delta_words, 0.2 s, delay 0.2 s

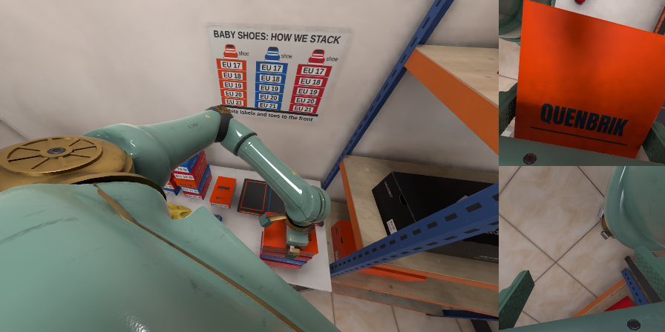R 233 945 -281, 0 100 0, -75 -1 66, 110. L 122 531 164, 0 100 0, 13 0 99, 110. Base. Head 41 50. Camera 1506, 0 77 64, 100 0 0

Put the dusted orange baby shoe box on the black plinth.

R right 0 L left 1 down 1 close 16 B500500500
